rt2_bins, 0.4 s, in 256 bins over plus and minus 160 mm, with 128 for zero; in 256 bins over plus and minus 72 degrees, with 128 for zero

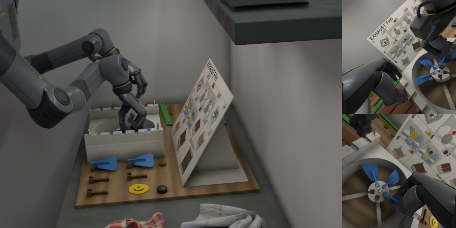R 439 76 92, -38 -6 -92, 92 -2 -38, 4, tips 17 31 123, 24 50 124, 6 51 124, -14 42 56. L 454 250 161, 1 0 -100, -96 27 -1, 43, tips 17 -17 124, 26 -77 125, 6 -77 124, -13 -40 67. Base. Camera 496 -1497 741, 5 93 -36, 100 -8 -5

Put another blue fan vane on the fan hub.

0 128 129 122 125 129 130 255 128 128 128 128 128 128 128 128 128 128 128 128 128 128 128 128 128 128 139 128 128 128 128 128 128 128 128 128 128 128 128 128 128 128
